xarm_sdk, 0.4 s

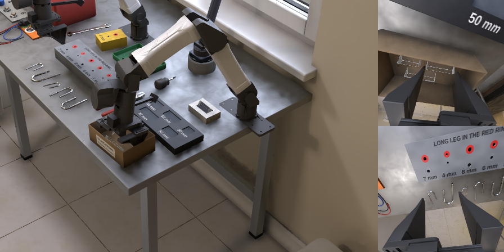R 397 -296 123, 4 1 -100, -2 100 1, 75. L 445 215 32, 17 1 -98, -10 99 0, 67. Camera 1211 1417 1252, -49 -60 -63, -78 62 2
right.set_servo_cartesian([396.9, -295.6, 123.2, 179.5, 2.5, -178.7])
right.set_gripper_position(850)
left.set_servo_cartesian([445.1, 214.9, 31.7, -179.8, 10.1, -174.1])
left.set_gripper_position(762)

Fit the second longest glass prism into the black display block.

right.set_servo_cartesian([397.0, -295.5, 123.2, 179.5, 2.5, -178.7])
left.set_servo_cartesian([444.9, 215.0, 27.1, -179.8, 10.2, -174.1])
